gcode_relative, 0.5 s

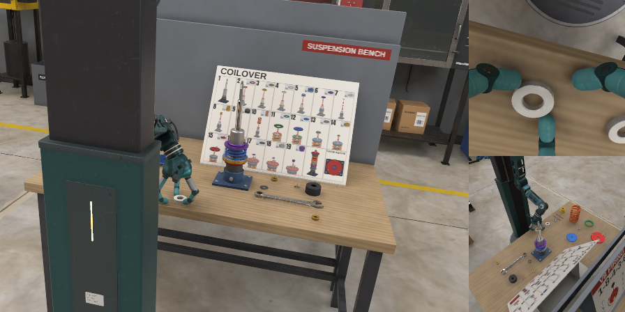R 271 -53 3, 0 0 -100, 25 97 0, 54, tips 0 -35 141, 30 18 140, -31 18 140. Base. Camera -967 -430 692, 92 15 -37, 19 -98 9

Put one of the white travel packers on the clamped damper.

G91 G1 X1.1 Y0.2 Z-6.0 A0.0 B0.0 C0.0 S41.8
M100 (thumb) 0.0 3.2 -2.0
M100 (index) -3.1 -1.1 -1.8
M100 (middle) 3.2 -1.1 -1.8
